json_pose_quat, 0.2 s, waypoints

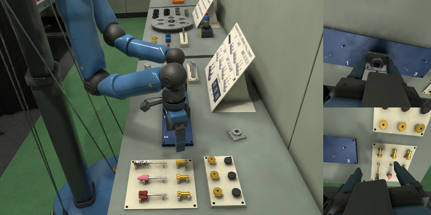R 309 -455 131, 0 0 -100, 0 -100 0, 94. L 398 -172 52, 0 0 -100, -26 -97 0, 60. Base. Camera 131 -1085 707, 18 80 -57, 97 -25 -5
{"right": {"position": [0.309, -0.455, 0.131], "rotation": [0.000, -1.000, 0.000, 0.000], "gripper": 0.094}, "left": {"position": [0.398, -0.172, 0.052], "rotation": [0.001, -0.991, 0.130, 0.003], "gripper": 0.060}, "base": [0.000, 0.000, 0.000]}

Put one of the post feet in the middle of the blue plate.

{"left": {"position": [0.397, -0.174, 0.051], "gripper": 0.051}}
